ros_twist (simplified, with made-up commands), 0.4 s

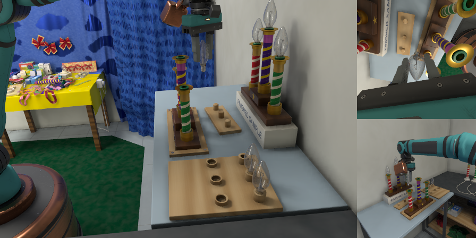R 874 -87 224, 0 0 -100, -89 -46 0, 35. Camera 739 -896 430, 5 89 -45, 99 -9 -6

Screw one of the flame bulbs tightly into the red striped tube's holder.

twist: {linear: {x: -0.121, y: 0.092, z: 0.039}, angular: {x: -0.01, y: 0.01, z: 0.28}}
gripper: {position: 0.032}
